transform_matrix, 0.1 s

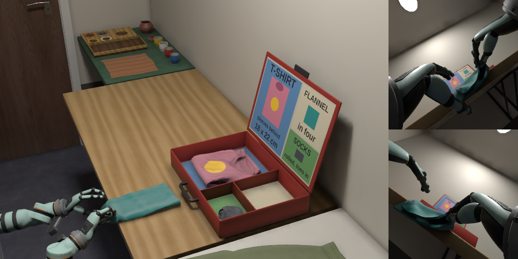R 559 -33 800, 85 37 -37, 37 7 93, 0, tips 14 38 105, 19 45 106, 4 54 102. L 539 60 780, 87 -38 -31, -31 7 -95, 77, tips 13 5 104, 17 -84 106, 3 -84 105. Base. Camera 344 -1329 1882, 32 80 -51, 93 -38 -2
right matrix: -0.370 0.372 0.851 0.559 0.926 0.070 0.372 -0.033 0.079 0.925 -0.371 0.800; gripper: 0.000; thumb: 0.014 0.038 0.105; index: 0.019 0.045 0.106; middle: 0.004 0.054 0.102
left matrix: -0.379 -0.310 0.872 0.539 -0.924 0.071 -0.376 0.060 0.055 -0.948 -0.314 0.780; gripper: 0.077; thumb: 0.013 0.005 0.104; index: 0.017 -0.084 0.106; middle: 0.003 -0.084 0.105
base: 0.000 0.000 0.000

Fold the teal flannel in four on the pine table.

right matrix: -0.381 0.380 0.843 0.558 0.921 0.073 0.383 -0.032 0.084 0.922 -0.378 0.800; thumb: 0.019 0.076 0.080; index: 0.013 0.013 0.087
left matrix: -0.409 -0.289 0.866 0.545 -0.912 0.095 -0.399 0.054 0.033 -0.953 -0.302 0.778; thumb: 0.013 0.005 0.105
